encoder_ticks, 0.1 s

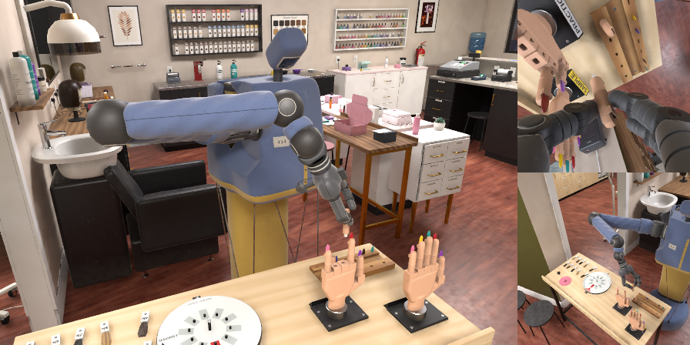R joints 115 58 -100 123 -61 23 23, 660 -165 270, 8 50 -86, -79 56 25, 20, tips 0 -16 177, 15 14 179, -15 39 178. Torso joints 660. Base. Camera 1356 -832 767, -81 45 -36, 50 87 -2
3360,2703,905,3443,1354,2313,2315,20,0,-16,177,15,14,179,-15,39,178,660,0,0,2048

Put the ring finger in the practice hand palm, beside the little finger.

3374,2720,897,3391,1322,2341,2263,5,0,-9,174,15,4,175,-15,39,178,660,0,0,2048
